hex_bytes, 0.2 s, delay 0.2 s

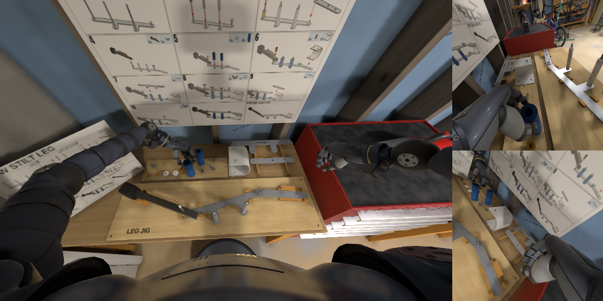R 348 471 277, -9 100 -1, -47 -3 88, 3, tips 15 38 125, 21 56 125, 4 56 125, -13 57 122, -28 58 109. L -185 620 380, 16 91 -39, -95 3 -31, 19, tips 15 -23 124, 16 -69 125, 6 -44 70, -9 -40 62, -21 -40 56. Base. Camera 722, 0 80 59, 100 0 0

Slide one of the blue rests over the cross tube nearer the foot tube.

800800800800800800F718008008008008008008008008008008008008008008009E977475975880588CF608008008008008008008018007E77F48027ED7FD7EF7E7800800800
